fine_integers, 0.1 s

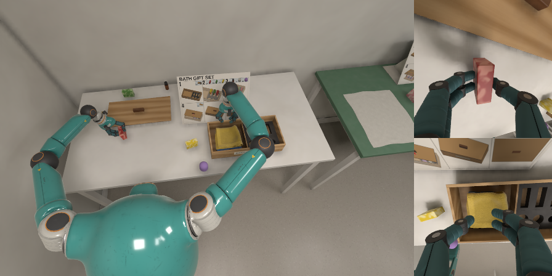R 530 -411 174, 1 1 -100, 0 -100 -1, 30, tips 0 -24 145, 12 23 147, -12 23 147. L 606 202 65, 7 -33 -94, 20 -92 33, 22, tips 0 19 145, 12 -20 146, -12 -20 146. Base. Camera -107 -244 1101, 50 -5 -86, -12 -99 -2
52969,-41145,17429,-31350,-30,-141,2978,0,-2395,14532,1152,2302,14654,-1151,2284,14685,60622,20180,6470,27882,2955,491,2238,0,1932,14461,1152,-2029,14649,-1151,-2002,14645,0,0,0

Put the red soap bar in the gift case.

52923,-41143,17434,-31352,-29,-142,2994,0,-2411,14525,1152,2281,14646,-1151,2270,14689,58572,19035,9743,27875,2942,470,736,0,553,13968,1152,-755,14245,-1152,-737,14165,-1,-5,0
